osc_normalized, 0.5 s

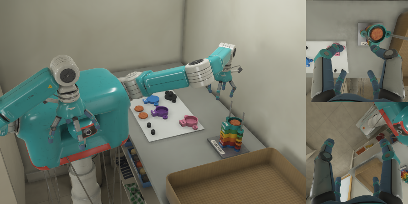R 346 -78 1313, 0 0 -100, 0 100 0, 126, tips 0 -73 123, 72 0 123, 0 72 123, -72 0 123. L 137 672 1136, 0 0 -100, 80 60 0, 85, tips 0 49 123, 49 0 123, 0 -49 123, -49 0 123. Base. Camera 1149 -239 1925, -74 40 -54, 47 88 0

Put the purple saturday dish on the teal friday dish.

[0.000, 0.000, 0.000, 0.000, 0.000, 0.000, -1.00, 0.000, 0.000, 0.000, 0.000, 0.000, 0.000, 0.000, 0.000, 0.000, 0.000, 0.000, 0.000, -0.643, -0.261, -0.258, 0.004, -0.011, 0.011, -0.36, 0.000, 0.000, 0.000, 0.000, 0.000, 0.000, 0.000, 0.000, 0.000, 0.000, 0.000, 0.000, 0.000, 0.000, 0.000]
